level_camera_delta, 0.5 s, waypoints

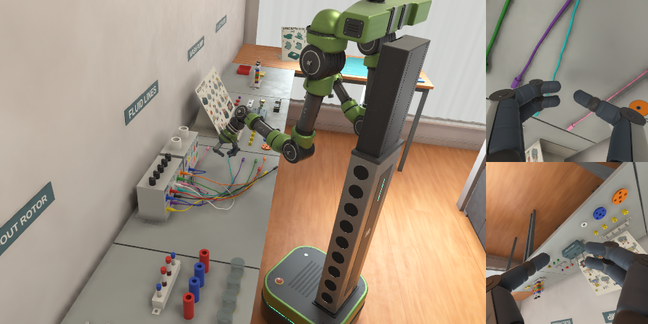R 423 808 1950, -40 88 26, -76 -16 -63, 47, tips 0 -33 130, 12 32 131, -12 31 130. L -19 981 1613, -5 99 8, -92 -2 -38, 17, tips 0 18 130, 12 -17 131, -12 -16 131. Base. Camera 1895, 4 53 85, 100 -7 0

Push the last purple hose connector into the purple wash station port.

R500500500500500500501t500499500i500500500m500500500 L587519570502567500499t500500500i500500500m500500500 B500500500
